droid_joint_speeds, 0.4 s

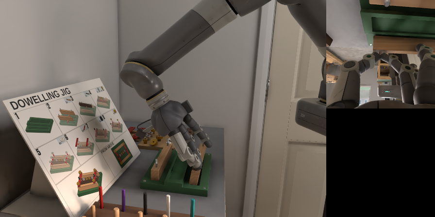R joints -26 54 -43 91 4 103 50, 515 18 943, -52 19 -83, -38 -93 3, 1, tips 0 -14 175, 30 95 176, 0 10 178, -30 95 176. Torso joints 799. Base. Camera 744 672 1243, -20 -95 -23, -98 20 2

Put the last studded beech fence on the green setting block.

[0.08, 0.08, 0.05, -0.11, -0.06, 0.12, -0.03, 1.00, 0.000, 0.000, 0.000, 0.000, 0.000, 0.000, 0.000, 0.000, 0.000, 0.000, 0.000, 0.000, -0.001, 0.000, 0.000, 0.000]
